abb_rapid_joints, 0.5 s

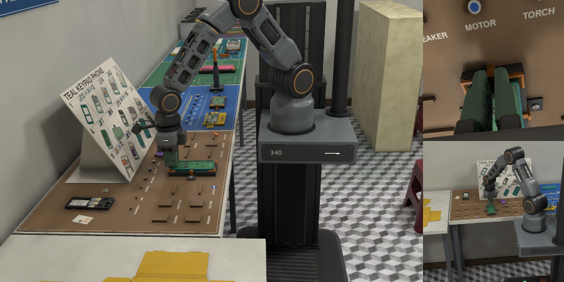R joints 53 30 109 0 40 35, 321 -346 33, 0 -1 -100, -100 -4 0, 7. Torso joints 486. Base. Camera 1371 -40 580, -90 -16 -41, -15 99 -6
MoveAbsJ [52.9,29.8,109.4,-0.1,40.5,35.1], vmax, fine, tool0;
g_MoveTo 7.2;
Set_torso [486.2];
Set_base [0.0,0.0,0.0];

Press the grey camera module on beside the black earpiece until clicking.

MoveAbsJ [52.9,30.0,109.7,-0.2,39.9,35.2], vmax, fine, tool0;
g_MoveTo 22.2;
